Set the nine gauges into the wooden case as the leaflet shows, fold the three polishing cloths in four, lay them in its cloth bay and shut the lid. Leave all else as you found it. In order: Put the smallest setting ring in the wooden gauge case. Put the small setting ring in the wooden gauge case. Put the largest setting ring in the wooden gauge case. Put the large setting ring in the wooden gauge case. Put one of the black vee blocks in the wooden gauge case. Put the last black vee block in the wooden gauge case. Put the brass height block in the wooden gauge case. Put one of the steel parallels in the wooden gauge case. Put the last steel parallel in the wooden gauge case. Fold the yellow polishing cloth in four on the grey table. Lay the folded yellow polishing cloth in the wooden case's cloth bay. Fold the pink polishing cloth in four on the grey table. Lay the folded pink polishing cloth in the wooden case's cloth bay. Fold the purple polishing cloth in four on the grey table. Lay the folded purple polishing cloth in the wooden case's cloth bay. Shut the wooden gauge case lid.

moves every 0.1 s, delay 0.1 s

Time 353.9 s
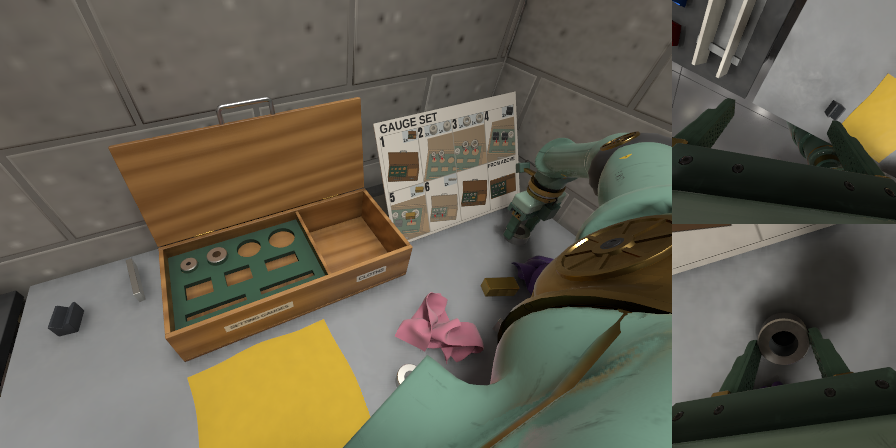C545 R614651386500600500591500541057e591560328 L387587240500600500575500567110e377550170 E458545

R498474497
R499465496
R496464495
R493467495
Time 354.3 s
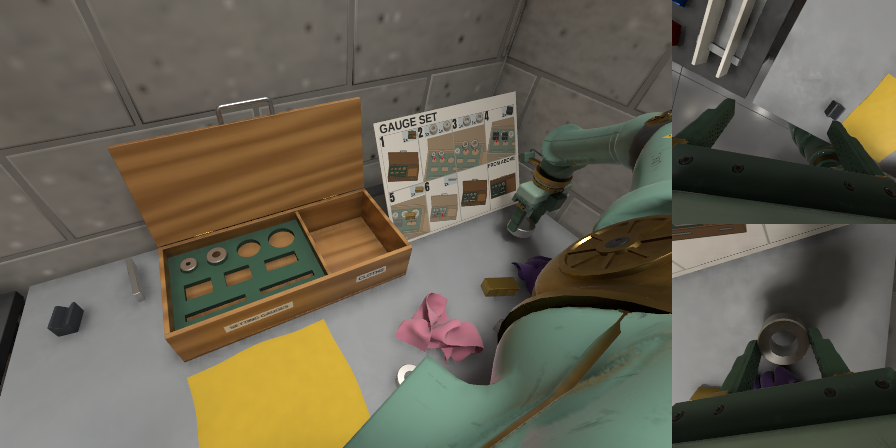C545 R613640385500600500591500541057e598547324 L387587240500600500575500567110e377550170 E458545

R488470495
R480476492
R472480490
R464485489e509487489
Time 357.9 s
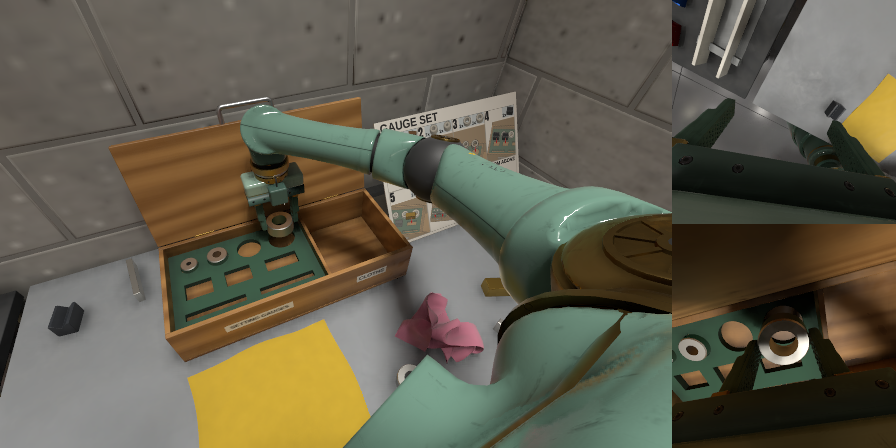C545 R468627370500600500591500541057e535569341 L387587240500600500575500567110e378550170 E458545

R500511499
R500506500
hold
hold
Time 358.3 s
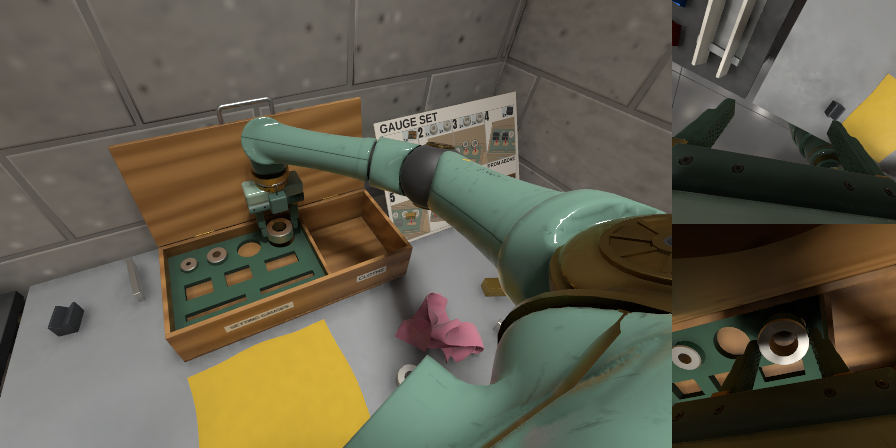C545 R468630370500600500591500541057e534570340 L387587240500600500575500567110e378550170 E458545

hold
R502500498
R502502498
R501504498
R500504499
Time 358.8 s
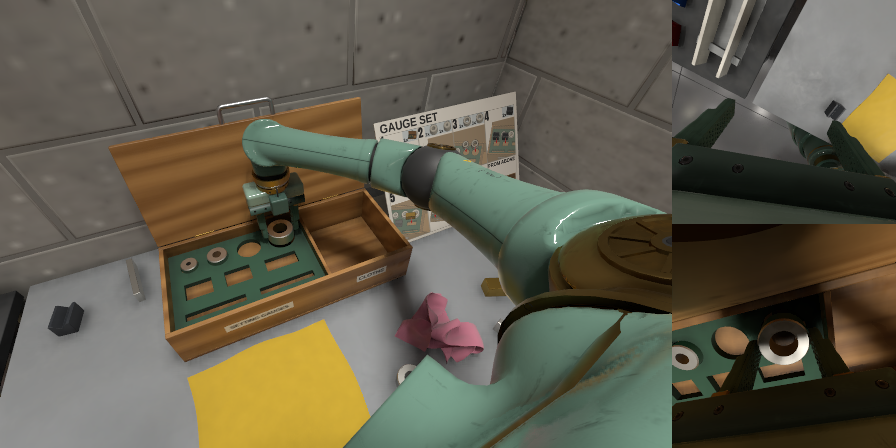C545 R468631370500600500591500541057e534571340 L387587240500600500575500567110e377550170 E458545

R500504499
R501504500
R501505500
R501505499
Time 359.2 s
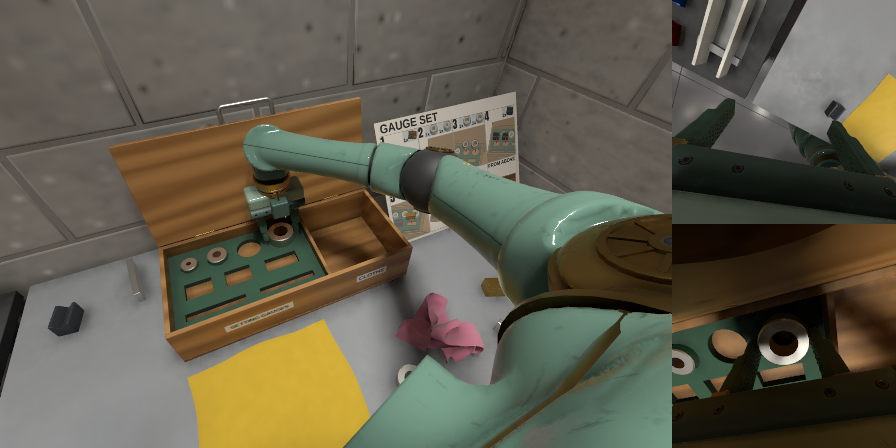C545 R468634370500600500591500541057e534572339 L387587240500600500575500567110e377550170 E458545

R500502499
hold
hold
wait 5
R500499499500500500515
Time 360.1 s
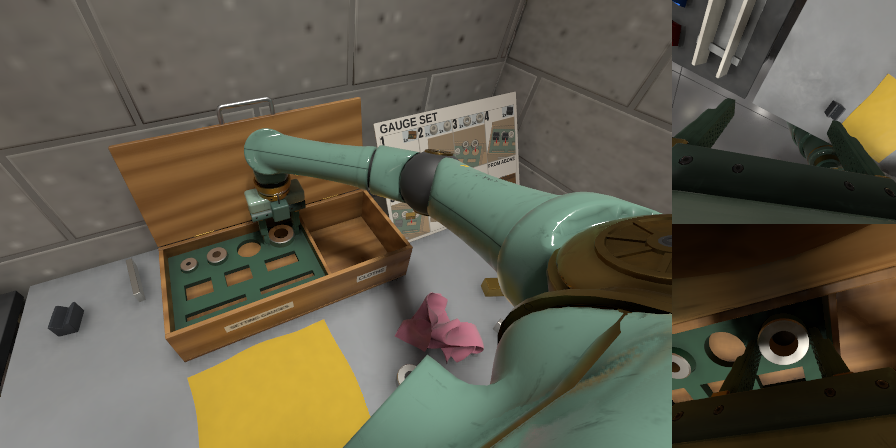C545 R468635370500600500591500541057e534573339 L387587240500600500575500567110e378550170 E458545

R500499499500500500505
R501499499
R501500499
R501494499
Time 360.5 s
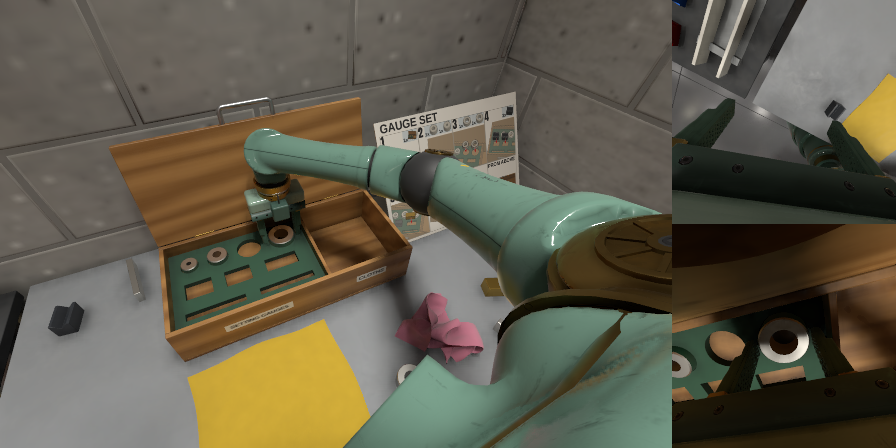C545 R468635370499600500591500541062e534573339 L387587240500600500575500567110e377550170 E458545

R500482499
R502468499
R505459498
R515462496500496500500
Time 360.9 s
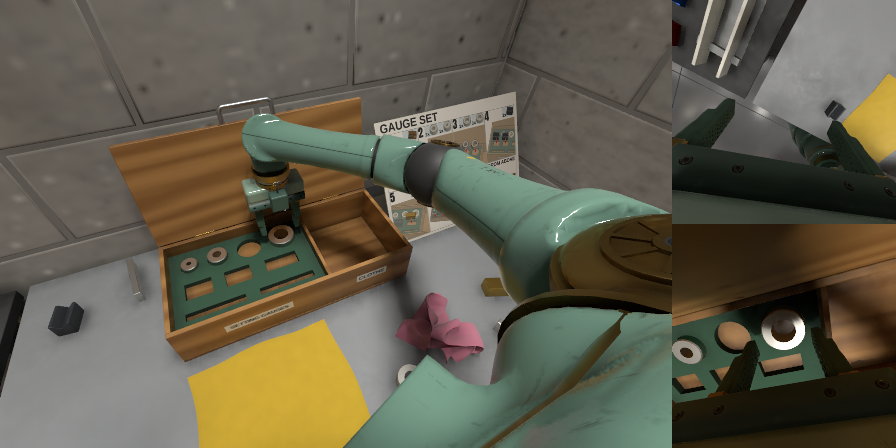C545 R469623369499600500591500541062e537568342 L387587240500600500575500567110e378550170 E458545

R530476494500490500500
R540489492500485500500
R544493491499483499500
R544494491499483499500
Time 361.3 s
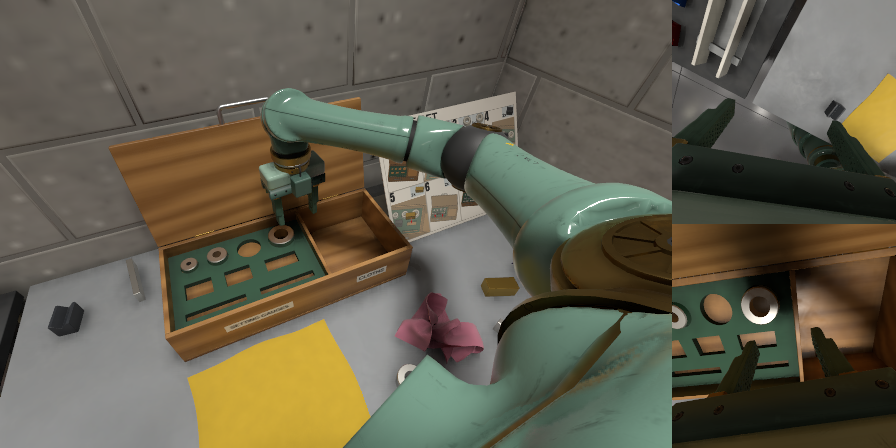C545 R483616366499600501582500557062e553564342 L387587240500600500575500567110e377550170 E458545

R543493491500483499500
R544493490500482500500
R544493490499482500500
R544494491499483499500
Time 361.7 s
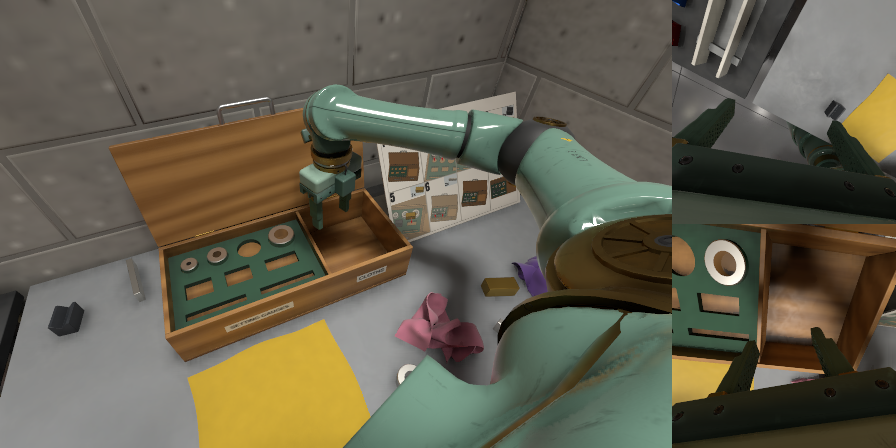C545 R501614362499600501565500576062e571560339 L387587240500600500575500567110e377550170 E458545

R543494491500483499500
R543493491500483500500
R544493491500483500500
R544493491500482499500
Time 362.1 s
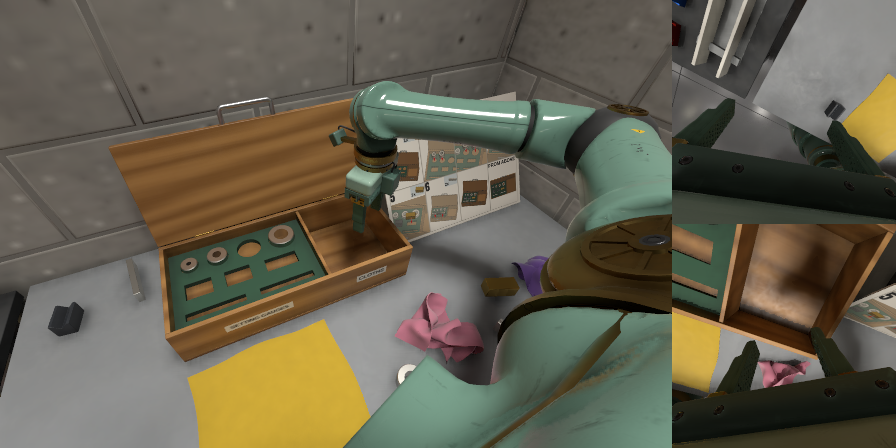C545 R519611359499600501545500589062e588552332 L387587240500600500575500567110e377550170 E458545

R543493491500483499500
R534494493499487499500
R518497496499493500500
hold
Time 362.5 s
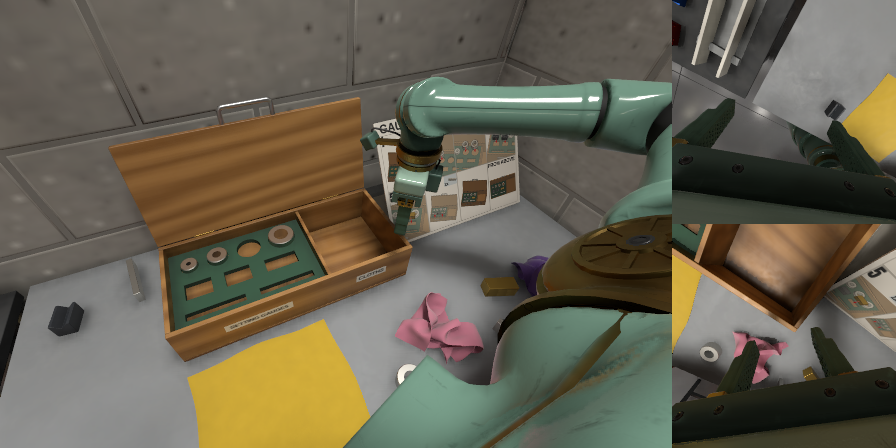C545 R532609356499600500527500596062e597542325 L387587240500600500575500567110e377550170 E458545

hold
hold
R500499500
B500500499
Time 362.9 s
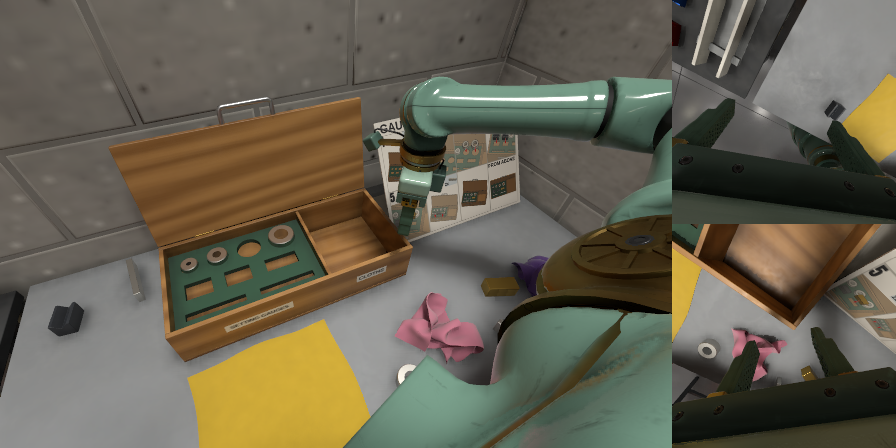C545 R532609356499600500527500596062e597542325 L387587240500600500575500567110e377550170 E458545

B500498492
B500496478
B499493463
B499491449
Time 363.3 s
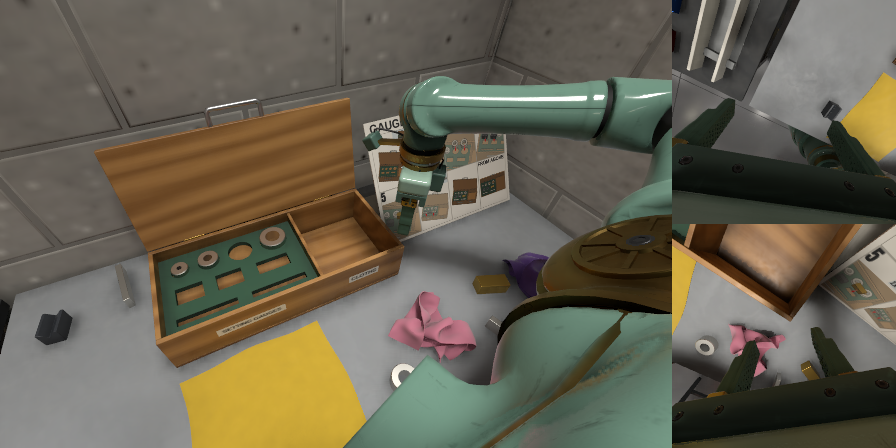C545 R532609356499600500527500596062e598542325 L388587240501600500575499567110e378550170 E458545

B499488437
B498487430
B498486427
B498487427
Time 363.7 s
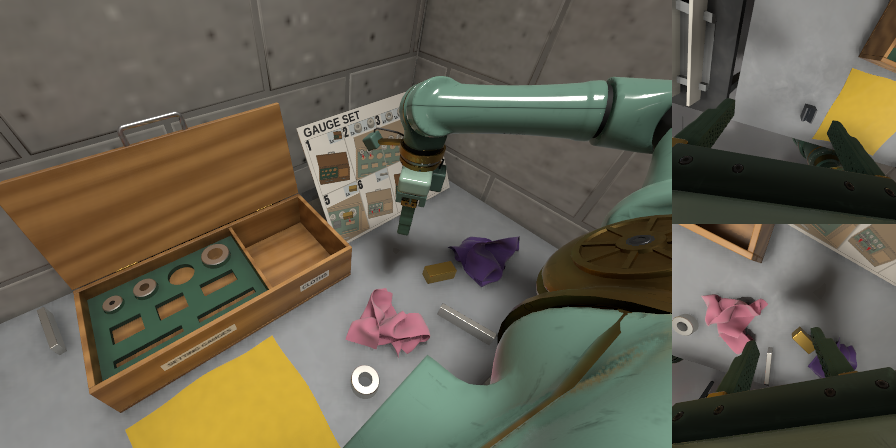C545 R532609356499600500527500596062e597542325 L387587240500600500575500567110e377550170 E458545

B499488432
B499489441
B499491453
B499493466
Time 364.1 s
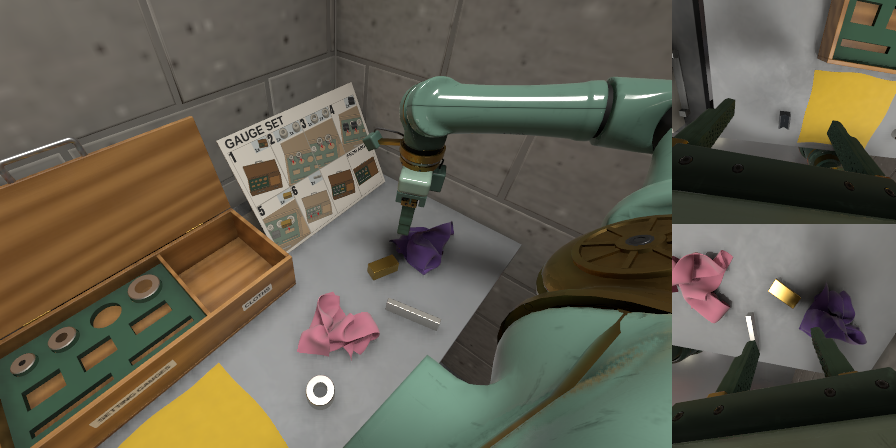C545 R532609356499600500527501596062e597542325 L387587240500600500575500567110e377550170 E458545

B500497482
hold
hold
hold
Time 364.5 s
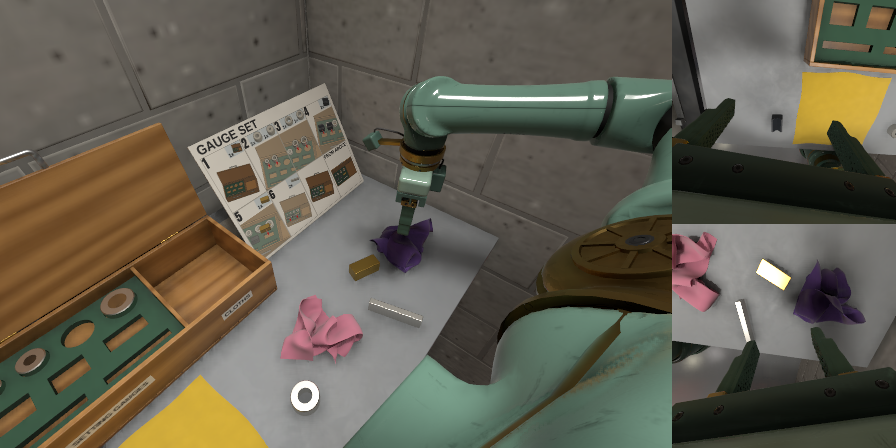C545 R532609356499600500527500596062e598542325 L388587240500600500575500567110e378550170 E458545

hold
hold
hold
hold
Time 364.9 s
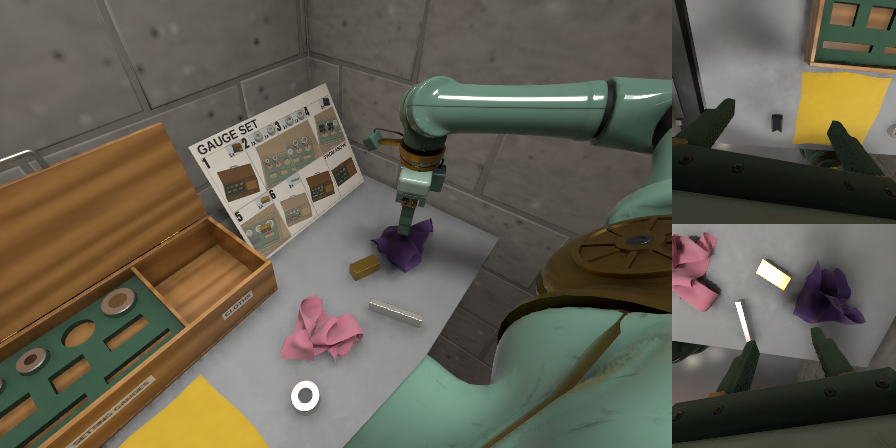C545 R532609356499600500527500596062e597542325 L387587240500600500575500567110e377550170 E458545

E512502
E538505
E573509
E604512
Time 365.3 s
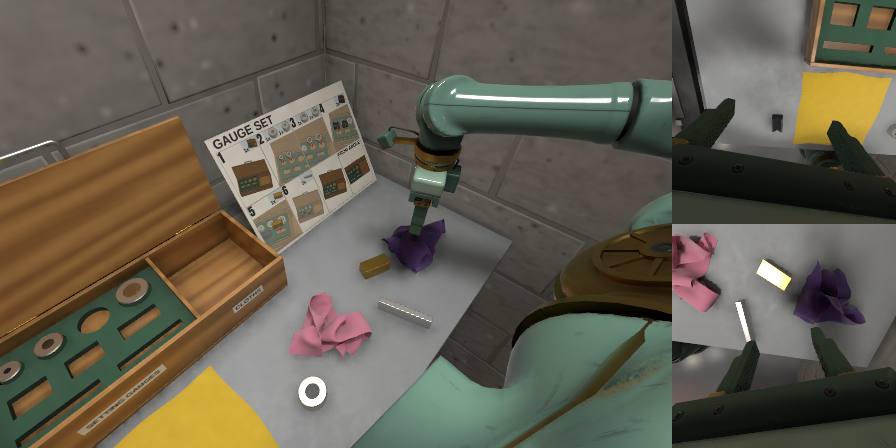C546 R547609351499600500539500592062e608542312 L390586253500600500582500557110e371549185 E465546

E621514
E620514
E601512
E567508
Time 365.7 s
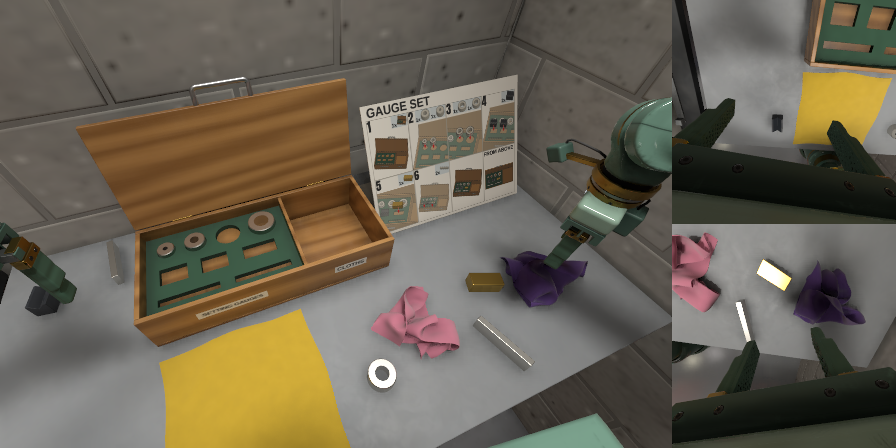C549 R599607314499600500578500563062e635541251 L414585302500600500599500512110e366548250 E493549

hold
hold
hold
hold
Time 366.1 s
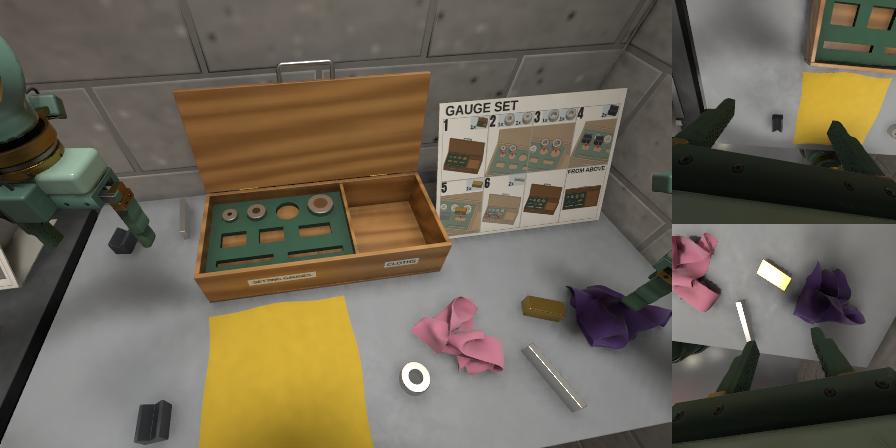C550 R609607301499600500585500553062e637541235 L424585312500600500600500500110e370548266 E500550

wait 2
L518508495500502500464
L537516491500504500500
L547519489500505500500
L546519489500504500500
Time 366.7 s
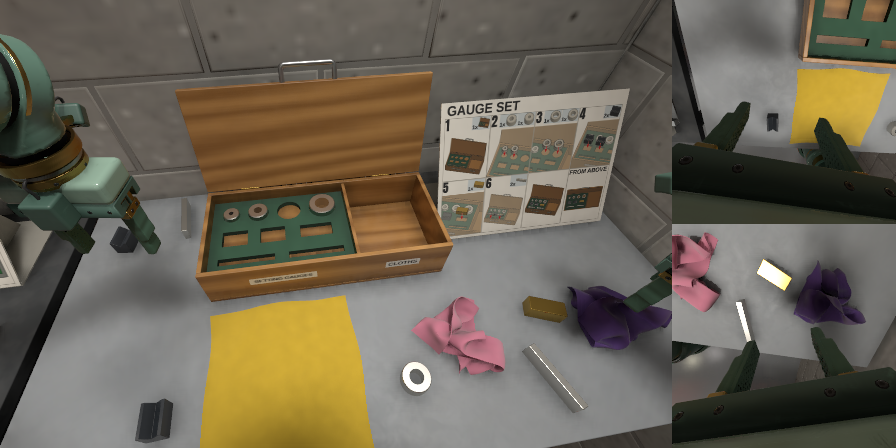C550 R609607301499600500585500553062e637541235 L434589310500600500600500496074e375551274 E500550

L545519489500504500500
L545519489500504499500e528518527
L546519489500504499500e532519527
L546519489500505499500e534520525
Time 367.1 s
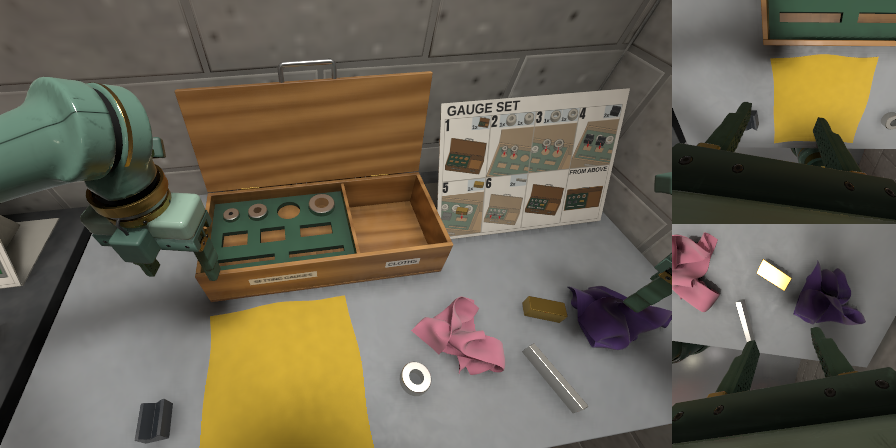C550 R609607302499600500585500553062e637541235 L453597305500600500600500491074e387557285 E500550

L546519489500505499500e537520523
L545519489500504499500
L545519489501504500500
L545519489501504500500
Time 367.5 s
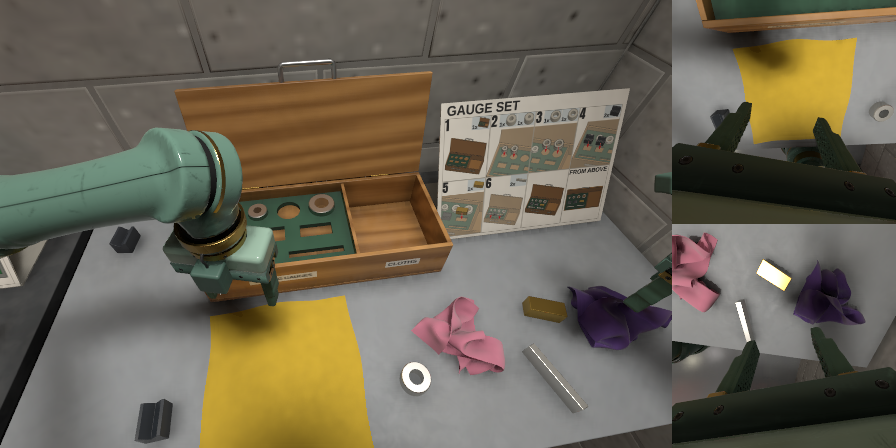C550 R609607301499600500585500553062e637541235 L472606300500600499599500484074e403564295 E500550

L545519489500505499500e543520512
L545519490500505499500e544523507
L545519490500504499500e544521504
L544519490500504499500e543518501
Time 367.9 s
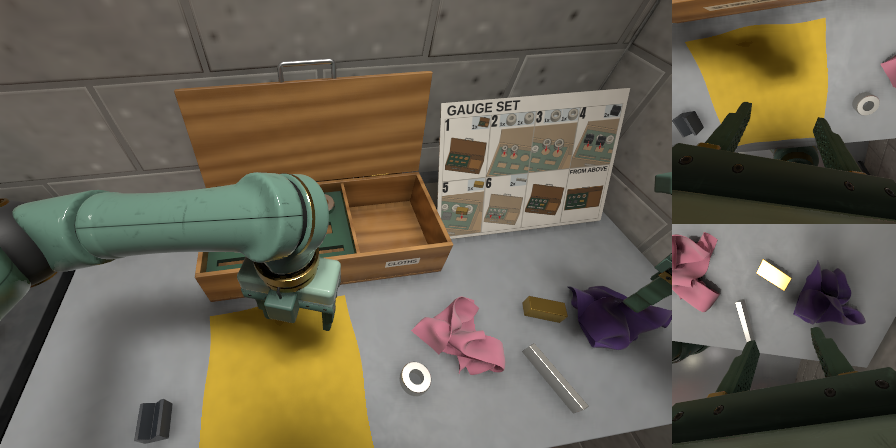C550 R609607301499600500585500553062e637540235 L491614296500600499597500478074e422572298 E500550

L543519490500504499500e541518498
L540519491501504499500e539518495
L537518492501503499500e535517492
L533517493e532515491
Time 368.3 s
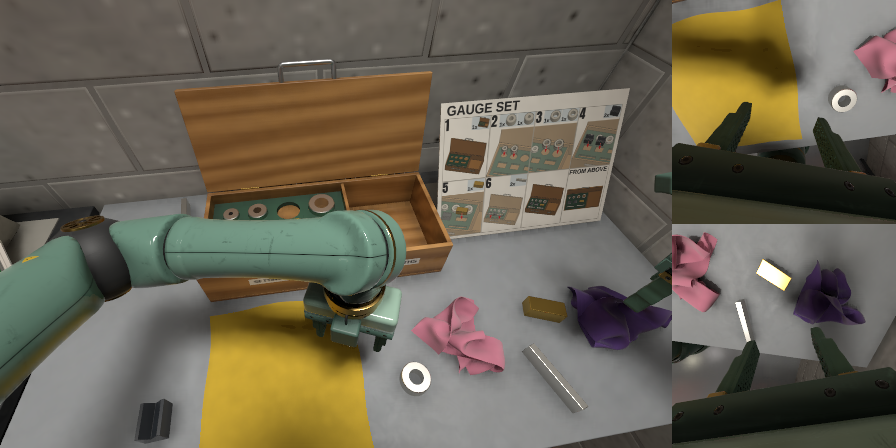C550 R609607301499600500585500553062e637540235 L508622292500600500596500472074e438579297 E500550

L530517494e529514490
L528517495e526513489
L527516495e525512488
L526516495e524511488
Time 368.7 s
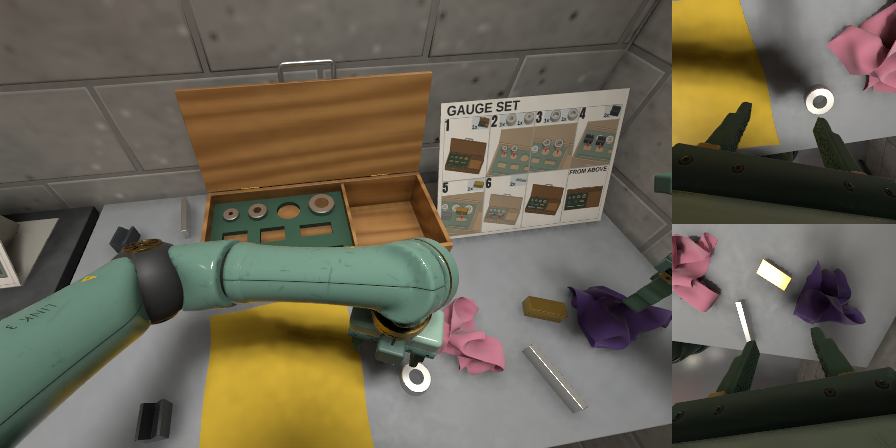C550 R609607301499600500585500553062e637541235 L521629289500600500596500472074e450584293 E500550

L526516495e524510487
L524515496e522508487
L515509498e513505492
L505504499
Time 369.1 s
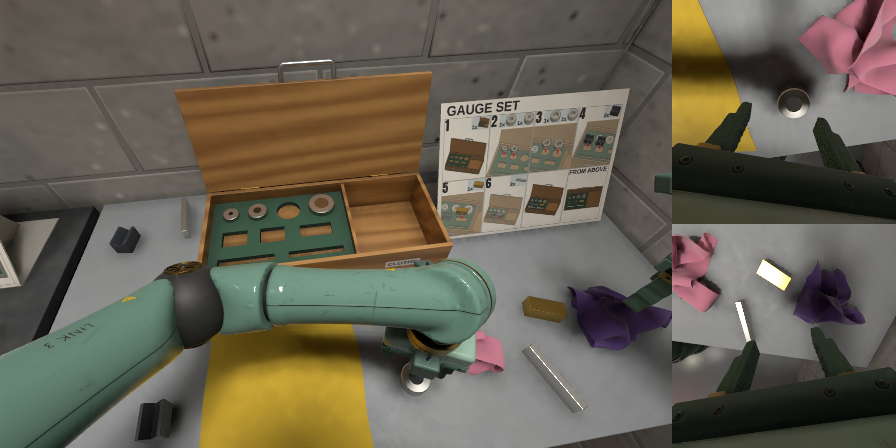C550 R609607302499600500585500553062e637541235 L532635287500600500596500472074e459587288 E500550

hold
hold
hold
hold
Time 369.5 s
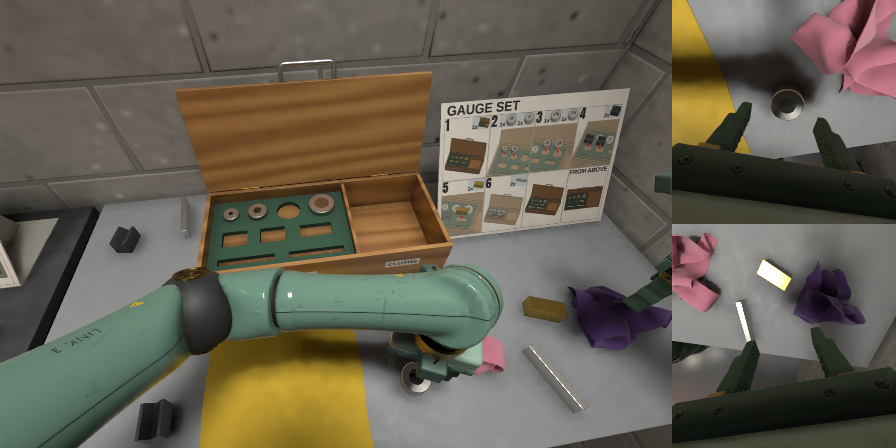C550 R609607301499600500585500553062e637541235 L532636287500600500596499472074e459587288 E500550

L501512499500500500492
L502523498
L503528497
L503526497
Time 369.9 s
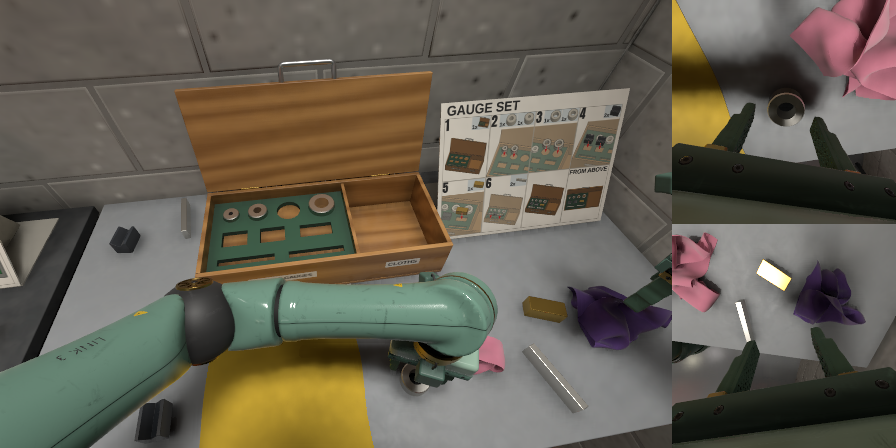C550 R609607301499600500585500553062e637541235 L533643286500600500596500472066e460591284 E500550

L501517498
hold
hold
L500499500500500500460
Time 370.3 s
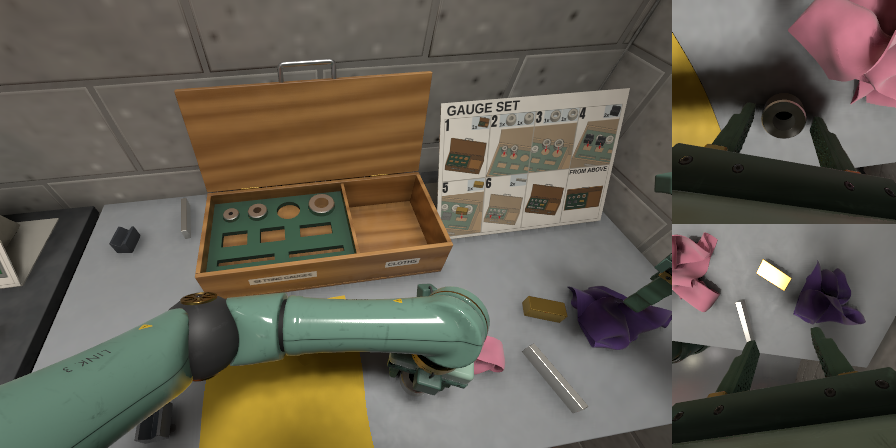C550 R609607301499600500585500553062e637541235 L533648286500600500596500472066e460593283 E500550

L500499500500500500460
L500499499500500500460
L500499499500500500490
L500499499500500500490
L500499500500500500490
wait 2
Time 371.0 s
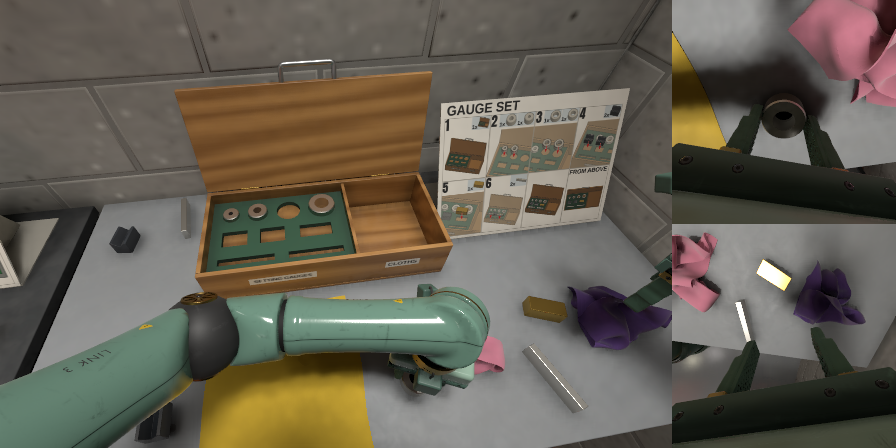C550 R609607301499600500585500553062e637541235 L533648286500600500596500472049e460592283 E500550

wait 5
L500498499
hold
hold
hold
L498488503
